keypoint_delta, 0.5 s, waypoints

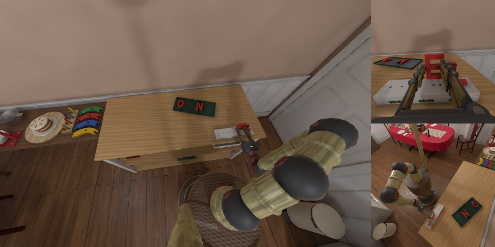R 411 824 412, -14 9 99, 99 1 14, 43. Base. Camera 1728, 0 87 49, 100 0 0

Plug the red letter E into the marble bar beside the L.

R499501500510501502490500499 B500500500
